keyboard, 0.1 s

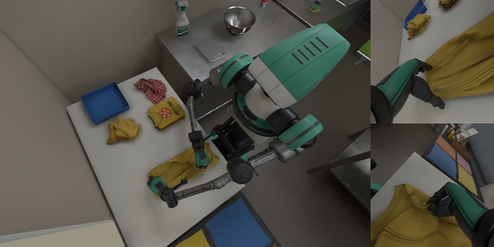R 157 1049 255, 0 100 1, 45 0 -89, 0, tips 14 40 125, 22 52 126, 5 52 126, -13 47 122, -28 49 109. L -87 1074 121, -5 100 -8, 66 -3 -75, 96, tips 15 12 123, 21 -102 125, 4 -106 126, -12 -106 121, -27 -102 104. Base. Camera 1916, 5 90 43, 100 -5 0

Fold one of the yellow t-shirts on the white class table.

L> d2 s2 k1 l1
